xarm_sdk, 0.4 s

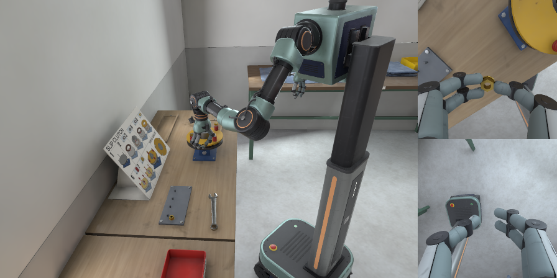R 363 -321 1040, 0 0 -100, 0 -100 0, 22, tips 0 -20 145, 12 19 146, -12 19 147. L 379 419 999, 0 0 -100, 0 -100 0, 13, tips 0 17 129, 12 -15 131, -12 -12 130. Base. Camera -502 1142 1699, 66 -56 -50, -67 -74 -4
right.set_servo_cartesian([362.8, -321.3, 1040.3, -179.9, 0.0, 0.2])
right.set_gripper_position(148)
right.move_thumb(0.0, -20.1, 145.1)
right.move_index(11.5, 18.7, 146.3)
right.move_middle(-11.5, 19.2, 146.9)
left.set_servo_cartesian([378.8, 418.6, 998.8, -179.9, 0.2, 0.1])
left.set_gripper_position(87)
left.move_thumb(0.0, 17.0, 129.3)
left.move_index(11.5, -14.6, 130.9)
left.move_middle(-11.5, -11.6, 130.4)
base.move(0.0, 0.0, 0.0)

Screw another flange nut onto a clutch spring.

right.set_servo_cartesian([362.9, -321.5, 1040.0, -179.8, 0.0, 0.2])
right.set_gripper_position(147)
right.move_thumb(0.0, -19.7, 144.7)
right.move_index(11.5, 18.0, 145.8)
right.move_middle(-11.5, 18.9, 146.6)
left.set_servo_cartesian([413.5, 344.3, 1017.8, -179.7, 0.1, 44.7])
left.set_gripper_position(0)
left.move_thumb(0.0, 14.2, 128.3)
left.move_index(11.5, -10.6, 128.8)
left.move_middle(-11.5, -10.9, 130.0)
base.move(0.1, 0.0, 0.0)
